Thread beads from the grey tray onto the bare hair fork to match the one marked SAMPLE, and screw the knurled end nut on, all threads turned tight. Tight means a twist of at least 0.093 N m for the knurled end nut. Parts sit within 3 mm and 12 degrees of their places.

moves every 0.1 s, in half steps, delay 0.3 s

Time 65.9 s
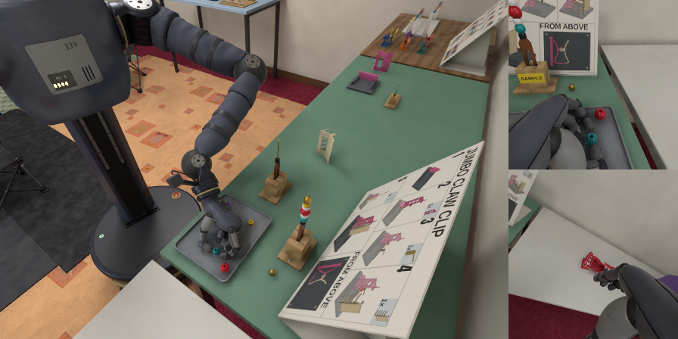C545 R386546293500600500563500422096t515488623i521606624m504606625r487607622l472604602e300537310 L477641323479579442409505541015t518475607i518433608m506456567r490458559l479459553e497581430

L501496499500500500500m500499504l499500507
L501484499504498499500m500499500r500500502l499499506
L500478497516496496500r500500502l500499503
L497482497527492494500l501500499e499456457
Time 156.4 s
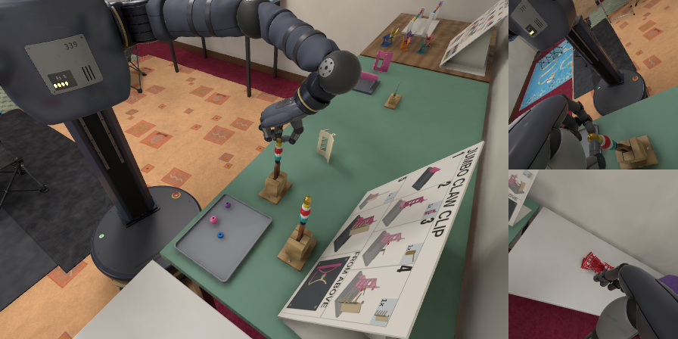C545 R386546292500600500563500422096t515488623i521606624m504606625r487607622l472604602e300537310 L514597373500600499592500461002t518466606i519442608m507455563r490457556l478458551e502546429

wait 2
Lt500497499i500504498
Lt500499500i500501500
Lt500502500i500498500
Lt500503500i500497500
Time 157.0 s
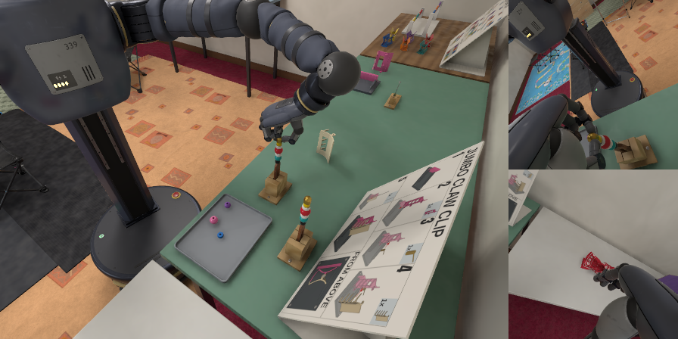C545 R386546292500600500563500422096t515488623i521606624m504606625r487607622l472604602e300537310 L514597373500600500592500460003t518466606i519442608m507455563r490457556l478458551e501546428

Lt500504500i500496500
Lt500504500i500496500
Lt500501500i500496500m500501505r500502503l500501501
Lt499500500i499498499m500502507r500502506l501502505
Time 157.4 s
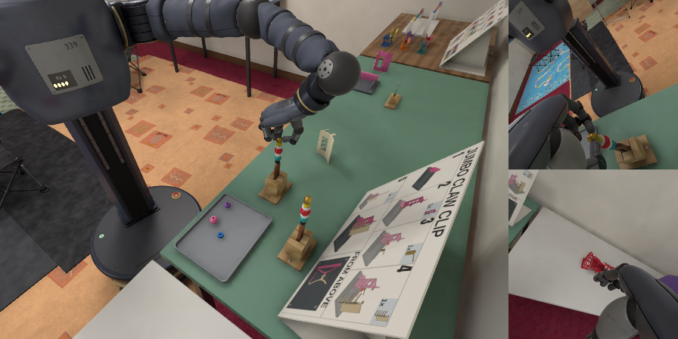C545 R386546292500600500563500422096t515488623i521606624m504606625r487607622l472604602e300537310 L514597373500600500592500460007t518469606i519439609m507455563r490457556l478458551e501546428

L500502500500492500500m500501508r500501505l501501504
L500502500500478500500m500500506r500500503l501501503e504492513
L500502500500458500500m500499504r500500502l501502503
L501502501500440500500r500500502l501502503
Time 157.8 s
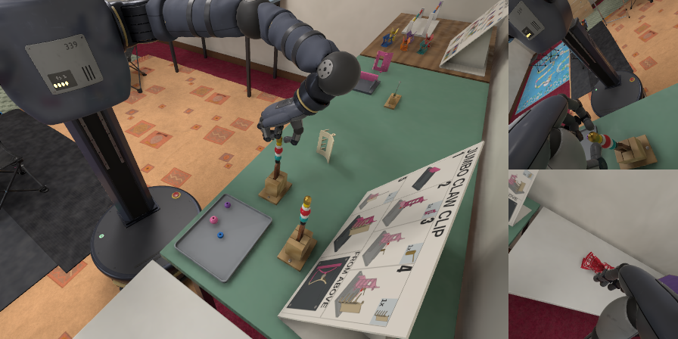C545 R386546292500600500563500422096t515488623i521606624m504606625r487607622l472604602e300537310 L514597373500600500593500462009t518471606i518436608m507457570r490459561l478460555e502546429

L501502501500422500500m500500502e514494568
L503502500499406499500r500500502
L503502500497394500500r500500502l500499501
L504502502497390500500e504494613
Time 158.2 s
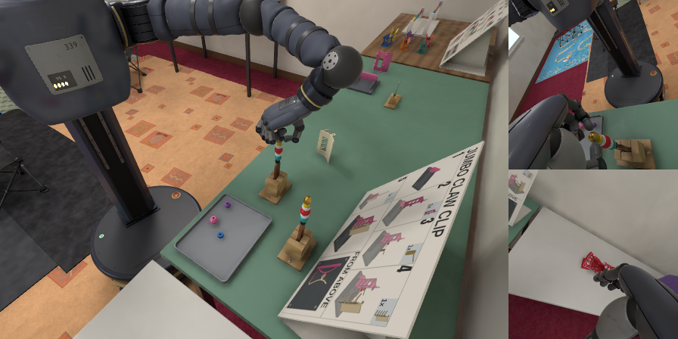C545 R386546292500600500563500422096t515488623i521606624m504606625r487607622l472604602e300537310 L515597373501600501600499503010t517471606i518436608m507456574r490459563l479462558e504545438

L504500502497390500500r500500502l500499501
L501500501497392500500
L501500501497398500500l500500501e485482584
L501500501497408500500
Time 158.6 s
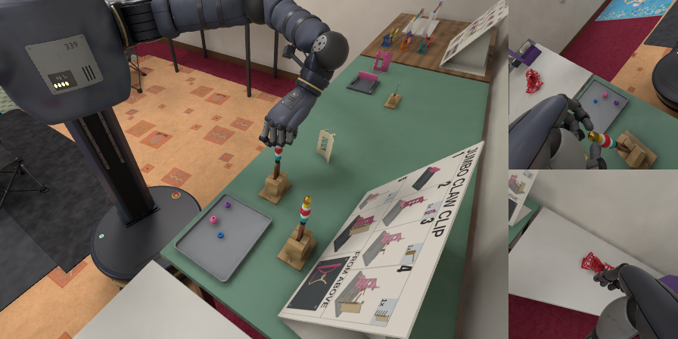C545 R387546293500600500563500422096t515488623i521606624m504606625r487607622l472604602e300537310 L516597373501600501568499573009t517471606i518436608m507457574r490459565l479461559e505544460

L499500501497416500500e485474546
L499502501499420499500
L499502501500424500500
L500502503499424501500e498502507
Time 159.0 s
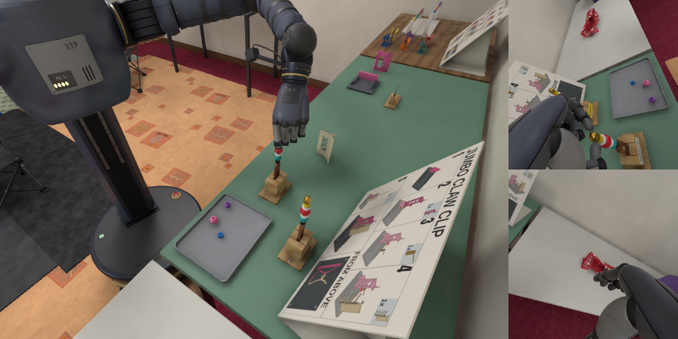C545 R386546293500600500563500422096t515488623i521606624m504606625r487607622l472604602e300537310 L516597373500600500506500600009t517471606i518436608m507457574r490459566l478461560e502541474

L501502501500420500500e506524495
L501504501500414500500e509520478
L500502500500408500500
L499500501501400499500
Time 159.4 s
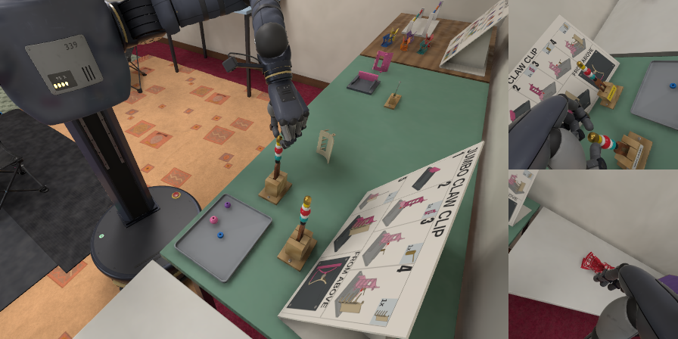C545 R386546293500600500563500422096t515488623i521606624m504606625r487607622l472604602e300537310 L515597374500600500451500587009t517471606i518436608m507457574r490459566l478461560e502541475

L497500500501392499500
L497504500501390499500
L499504501501390499500e497468391
L499504501503390500500
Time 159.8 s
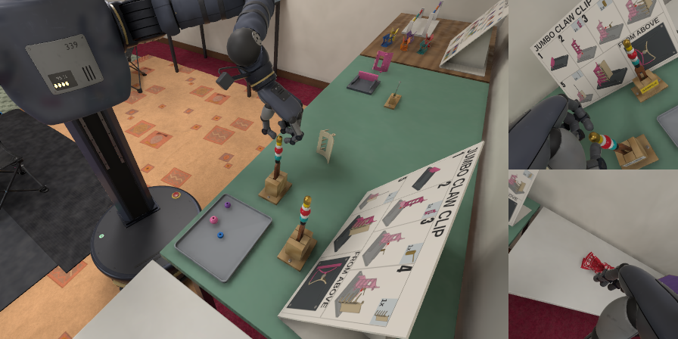C545 R386546293500600500563500422096t515488623i521606624m504606625r487607622l472604602e300537310 L515597374500600500406500533009t517471606i518436608m507457574r490459566l478461560e504540463

L497500500503390500500e485474402
L494504500501390501500e477466404
L496502498501390501500e472464414
L496500498501390501500e469468422
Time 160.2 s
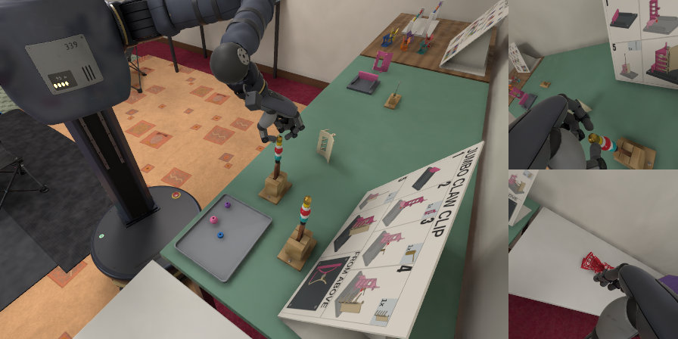C545 R386546292500600500563500422096t515488623i521606624m504606625r487607622l472604602e300537310 L515597374500600499410500456009t517471606i518436608m507457574r490459566l478461560e503536442

L496500498501396501500
L499500499501410499500e481494453
L499504499501430501500e479482462
L499502499500448500500e468456462
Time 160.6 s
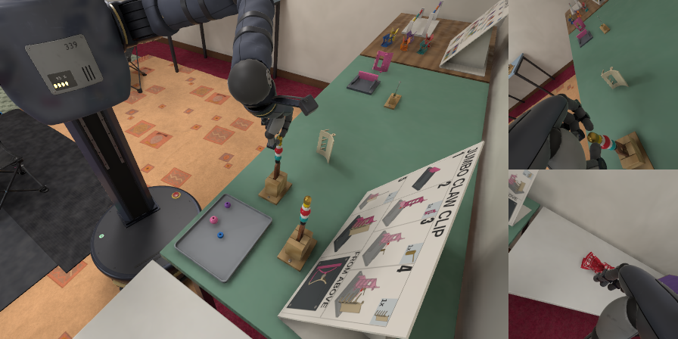C545 R386546292500600500563500422096t515488623i521606624m504606625r487607622l472604602e300537310 L514597374500600500469500405009t517471606i518436608m507457574r490459566l478461560e498531426

L500500500500466500500e464450467
L500498500500484500500
hold
hold
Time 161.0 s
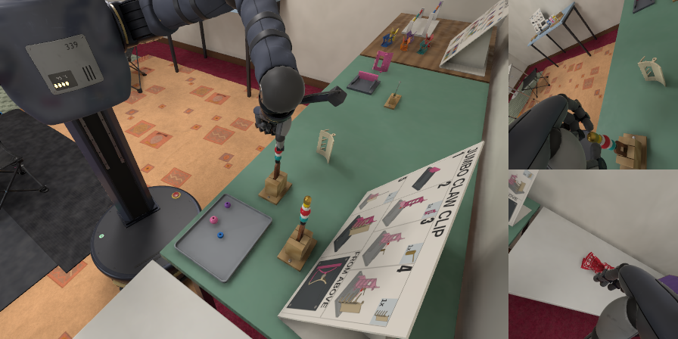C545 R387546292500600500563500422096t515488623i521606624m504606625r487607622l472604602e300537310 L514597374501600500510500400009t517471606i518436608m507457574r490459566l478461560e492524418

hold
L500502500t500495500i500505500
hold
Li501505500
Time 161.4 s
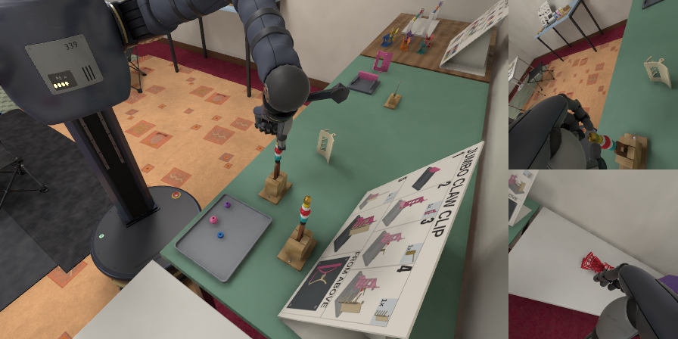C545 R387546293500600500563500422096t515488623i521606624m504606625r487607622l472604602e300537310 L514597374500600500512500401009t517471606i518436608m507457574r490459566l478461560e491524417

Lt500498500i501505500
Lt500502499i500501499
Lt500499498i500503498m500500498r500500498l501499499
Lt501495497i501505497m500500497r500500497l501500497
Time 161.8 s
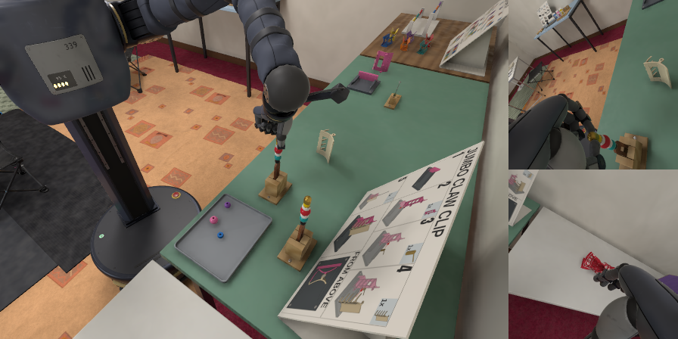C545 R386546292500600500563500422096t515488623i521606624m504606625r487607622l472604602e300537310 L514597374500600500512500401003t517467607i518440608m507457574r490459566l478461560e491524417

Lt501494497i501505497
L500502500500506500500t501493498i501506498m500500497r500500497l501500497
L500502500500518500500m500500497r500500497l501499497
L500502500499534499500i501507498m500500497
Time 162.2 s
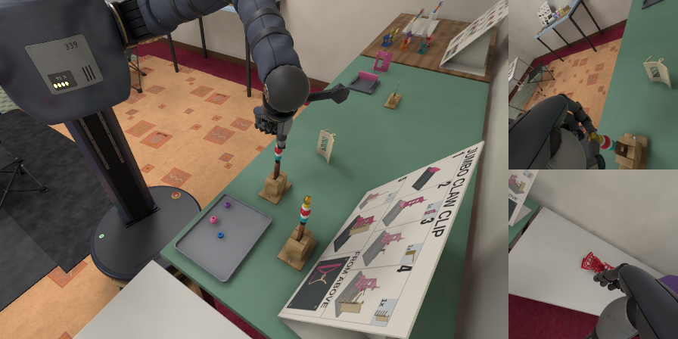C545 R386546292500600500563500422096t515488623i521606624m504606625r487607622l472604602e300537310 L514597374500600501512500401002t518466605i519442607m507457572r490459564l479461557e491524417

L501502501500552500500t500494497i501507497m500500497r500500497l500500498e494472514
L501502504500568500500m500500497l500500498e503476527
L503504503500582500500e515488546
L503502503500592500500m500500497r500499497l500499498e524498562
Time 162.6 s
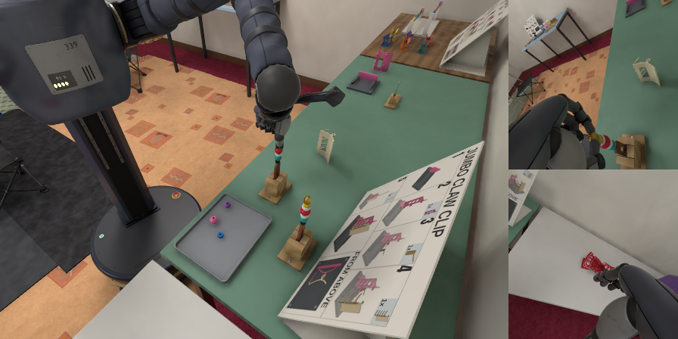C545 R386546292500600500563500422096t515488623i521606624m504606625r487607622l472604602e300537310 L514597374500600500488500401002t518466606i518442608m507457568r490459561l479460554e491521419

L501502501500596500500e530508571
L503504500500596500500e532520579
L503504500500594500500m500499498r500499499l500499499e531526586
L503502500500594500500e528530592
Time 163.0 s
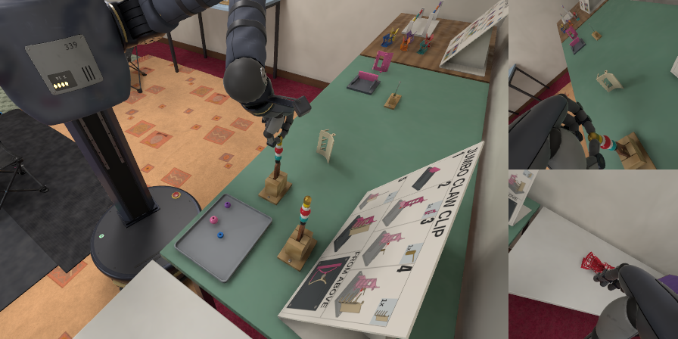C545 R386546292500600500563500422096t515488623i521606624m504606625r487607622l472604602e300537310 L515597374500600500430500429002t518466606i518442608m507457565r490459558l479460552e496521430

L503502500500596500500
L503502500500596500500m500499499r500499499e517538601
L503502500499596501500
L503502500499590501500
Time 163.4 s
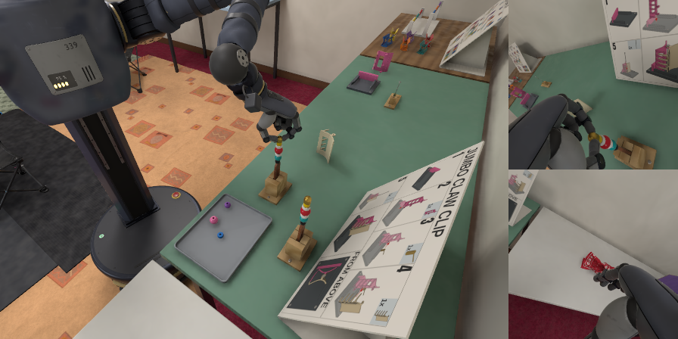C545 R386546292500600500563500422096t515488623i521606624m504606625r487607622l472604602e300537310 L515597374500600501400500492002t518466606i518442608m507456563r490458557l478459551e501527449

L503502500499578499500
L501502499499562499500
L501502499499546501500
L501502499499530501500
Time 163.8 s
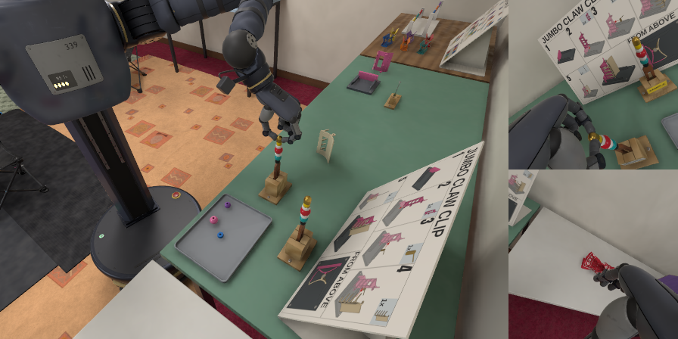C545 R387546293500600500563500422096t515488623i521606624m504606625r487607622l472604602e300537310 L515597374501600501416500554003t519466606i518442608m507455562r490457556l478459551e503535467

L501502499e497494508
L501502499500504500500
hold
L500502500
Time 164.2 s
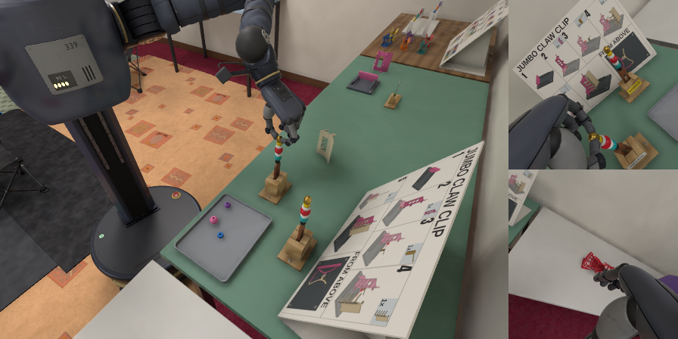C545 R387546293500600500563500422096t515488623i521606624m504606625r487607622l472604602e300537310 L516597374501600500431501572003t519466606i518442608m507455562r490457556l478459551e502537472

hold
Lt499497499i501504498
Lt500499500i500501500
Lt500501500i500499500
Lt500503500i500497500
Lt500504499i500496499
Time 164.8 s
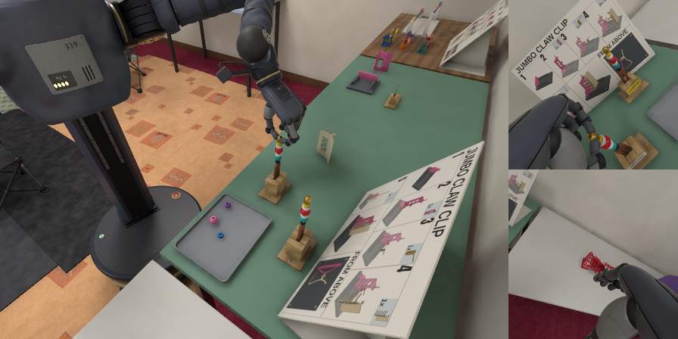C545 R386546293500600500563500422096t515488623i521606624m504606625r487607622l472604602e300537310 L516597374501600500431501573003t519466606i518442608m507455562r490457556l478459551e502537472

Lt499506501i499493499m500501502r500501502l500501501
Lt499504500m500501507r500500504l500501503
Lt499501500i500497500m500501508r500501503l500501503
L500502500500494500500t499499500m500501507r500502506l501501505
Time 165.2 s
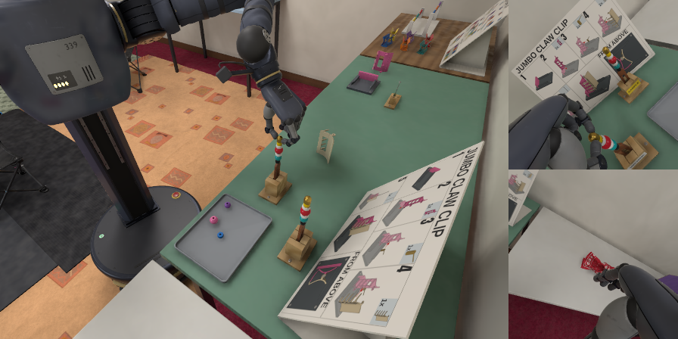C545 R386546292500600500563500422096t515488623i521606624m504606625r487607622l472604602e300537310 L516597374501600500431501573008t519470606i518438608m507455562r490457556l478459551e502537472

L500502500500480500500m499500505r500502505
L499504501500462500500m499500504r500500504l500500503
L497504503501440501500r500500502l500500502
L497502500500426500500r500500502l500500502e503472435
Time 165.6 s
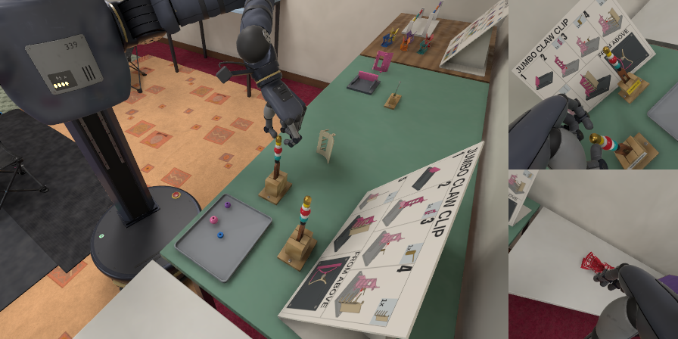C545 R386546293500600500563500422096t515488623i521606624m504606625r487607622l472604602e300537310 L516597374501600500429501570012t518472606i518434608m507457571r490459562l478460555e502536471

L499500499500420500500l501501502
L499502501494430500500
L498504504482458498500
L498504504470482495500
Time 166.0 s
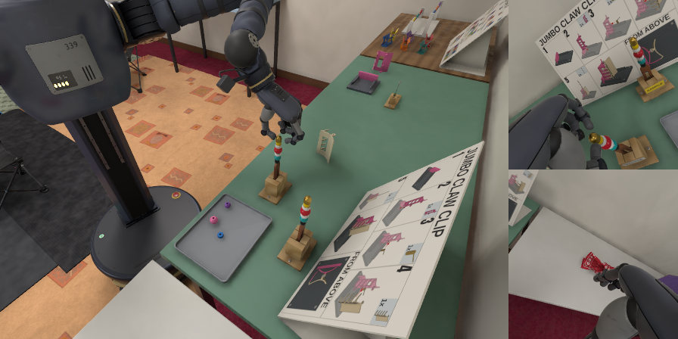C545 R386546293500600500563500422096t515488623i521606624m504606625r487607622l472604602e300537310 L516597374500600500405500532011t518471607i518434608m506456574r490460565l478460558e503532459

L500502506465490494500
L501504504465492494500
L500504503465492494500e497516538
L499504501463490493500
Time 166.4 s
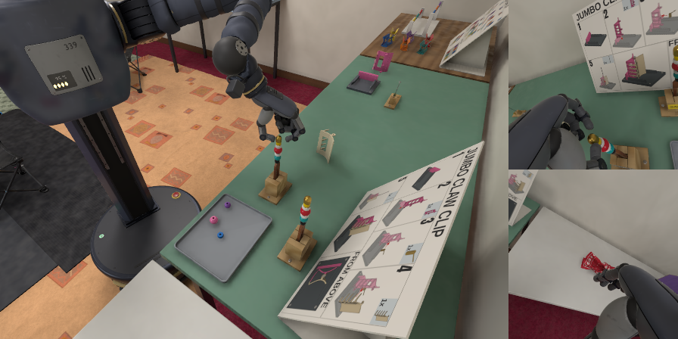C545 R386546292500600500563500422096t515488623i521606624m504606625r487607622l472604602e300537310 L515597374503599484400504504011t518471607i518434608m506456574r490460566l479461559e503535462

L499504501463490493500
L500506503465492494500
L500506503465492494500
L500506503465490494500
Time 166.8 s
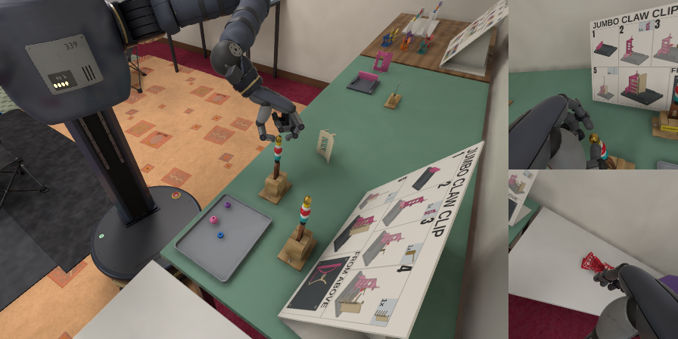C545 R386546292500600500563500422096t515488623i521606624m504606625r487607622l472604602e300537310 L516597374510591459401509495011t518471607i518434608m506456574r490460566l479461559e503540469

L499504501465490494500
L499504501466492493500e498532521
L499506501466492493500
L500506500465490494500e500532508
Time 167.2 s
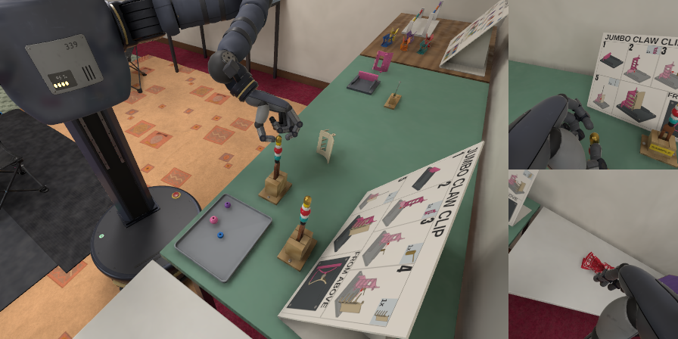C545 R386546293500600500563500422096t515488623i521606624m504606625r487607622l472604602e300537310 L516597373517577439402511486011t518471607i518434608m506456574r490460566l479461559e503546474

L499506499463490493500
Re503496500 L499506499468492494500e497538506
L499504499472494496500e495542507
L500504500477494496500e494550511
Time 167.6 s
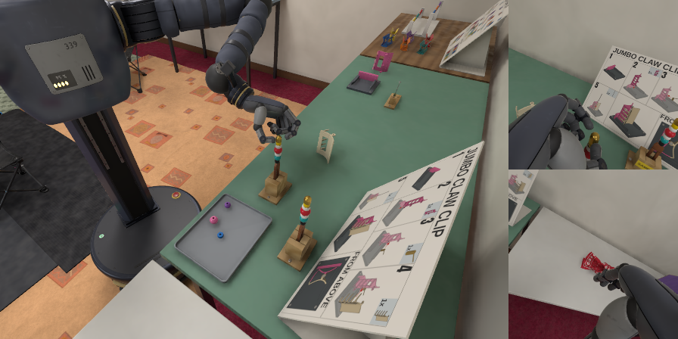C545 R386546293500600500563500422096t515488623i521606624m504606625r487607622l472604602e300537310 L516597373525558423403511477011t518471607i518434608m506456574r490460566l479461559e502553476

L499504499480496496500e490560515
L499504499480496496500e484570518
L500504500479494495500e480574516
L500504500477494496500e477574513
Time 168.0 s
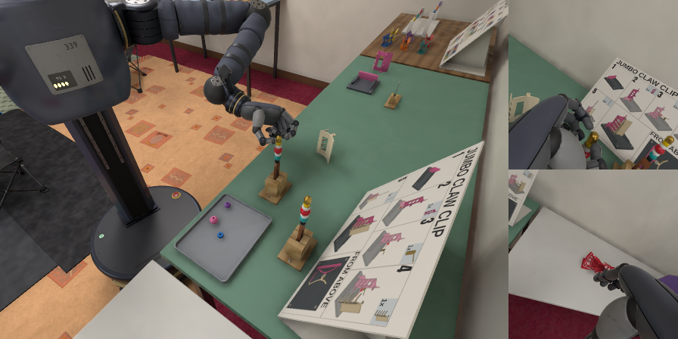C545 R386546293500600500563500422096t515488623i521606624m504606625r487607622l472604602e300537310 L516597372530541414405509470011t518471607i518434608m506456574r490460566l479461559e501564478

L499504499476494498500e468582513
L499504499472494496500e457594510
L500506500469492493500e445606508
L500506500466490493500e428618501
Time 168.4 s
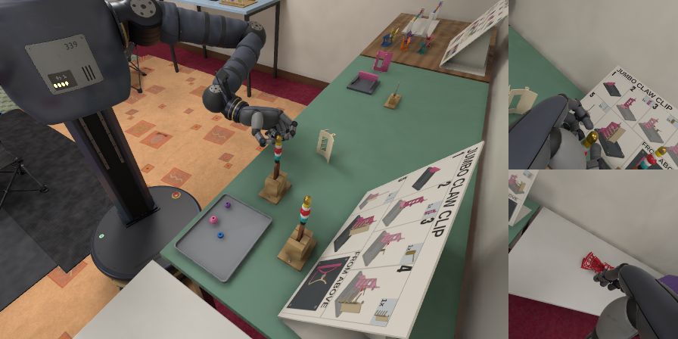C545 R386546292500600500563500422096t515488623i521606624m504606625r487607622l472604602e299537310 L516596371535527410406506466011t518471607i518434608m506456574r490460566l479461559e496581481

L501506501469490496500e424608497
L503504503482494498500
Le482520498
hold
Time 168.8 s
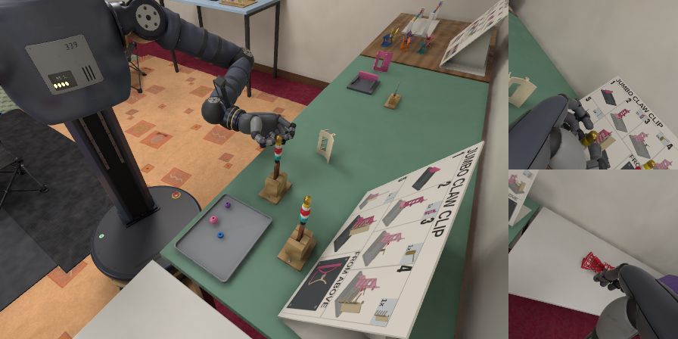C545 R386546292500600500563500422096t515488623i521606624m504606625r487607622l472604602e299537310 L516596371541505409409501459011t518471607i518434608m506456574r490460566l479461559e482604482

hold
Lt500495500i500505500
hold
Li500505500
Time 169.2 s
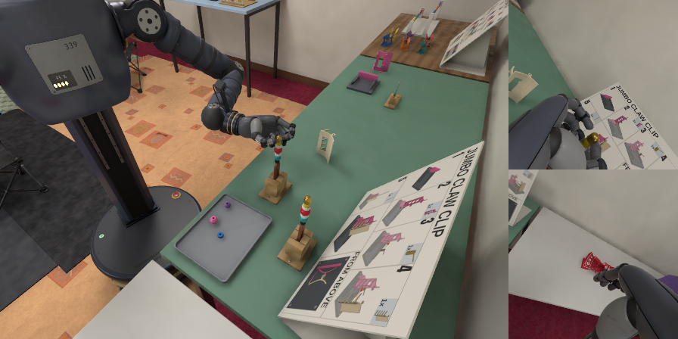C545 R387546293500600500563500422096t515488623i521606624m504606625r487607622l472604602e299536310 L516596372542500409409500458011t518471607i518434608m506456574r490460566l479461559e479606482

Li500505500
Li501505500
Lt500499500i501505500
Lt500497497i501505497
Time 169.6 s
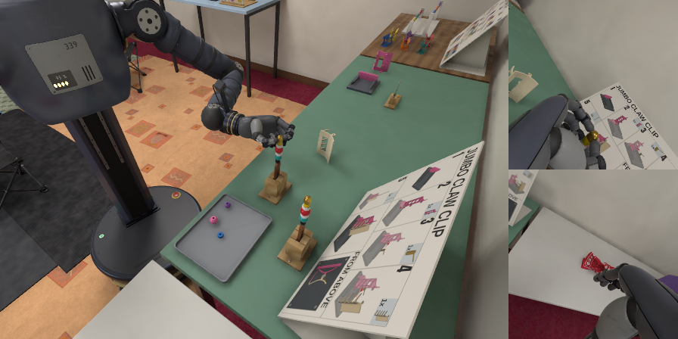C545 R386546292500600500563500422096t515488623i521606624m504606625r487607622l472604602e299536310 L516596371542500409409500458004t518467607i518439608m506456574r490460566l479461559e479607482

Lt501487492i502512491m500500497r500500497l500500498
Lt503479487i504518486
Lt503479488i504518487m500500497l501500497
Lt503479488i504520488m500500497r500500497l501499497
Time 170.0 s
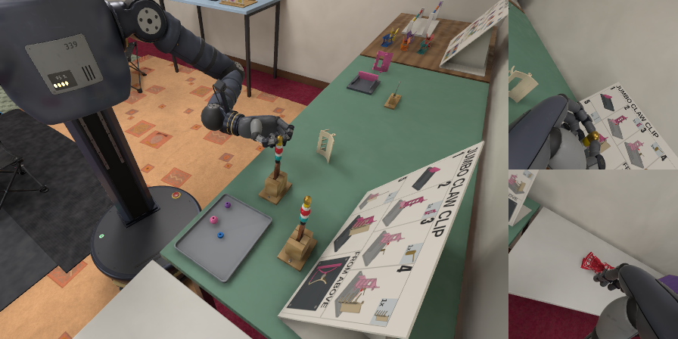C545 R386546292500600500563500422096t515488623i521606624m504606625r487607622l472604602e299536310 L516596371542500409409500458002t517467606i519442608m506456574r490460566l479461559e479607482

Lm500500497
Lm500500497r500500497l500500498
Li504520486m500500497r500500497l500500498
hold
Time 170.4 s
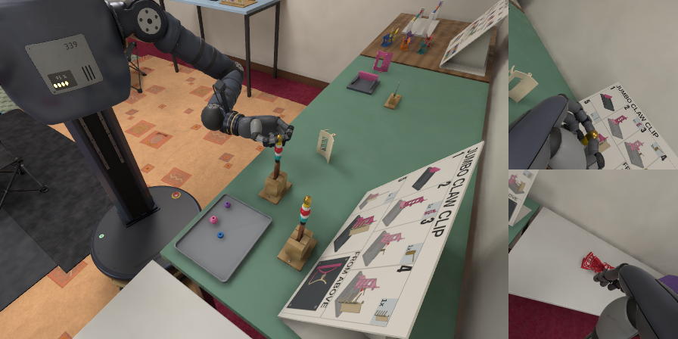C545 R386546292500600500563500422096t515488623i521606624m504606625r487607622l472604602e299536310 L516596371542500409409500458000t518465605i519443607m506456570r491460562l479461556e479607482

L500502500500504500500m500500497r499499497l500499498
L501502499500518500500e492494527
L503502500500532500500m500500497l500499498e483492546
L503502500499538499500e483488549
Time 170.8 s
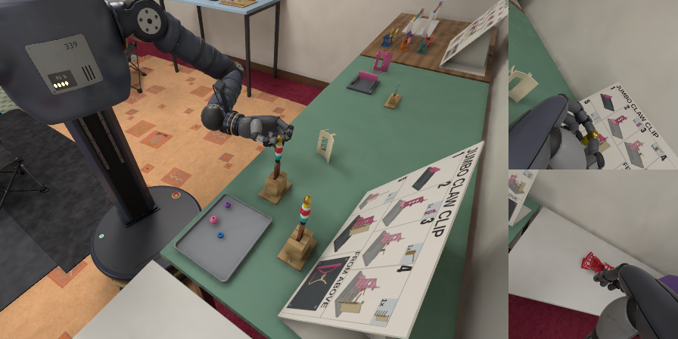C545 R386546292500600500563500422096t515488623i521606624m504606625r487607622l472604602e299536310 L516596371542500409409500458000t518464605i519443608m506456566r491460559l479460553e479606482

L501502499499538499500m500499498r500499499l500499499e488484543
L501502499501538499500e490482536
L501502499501538499500
L503502500500538500500r500498499
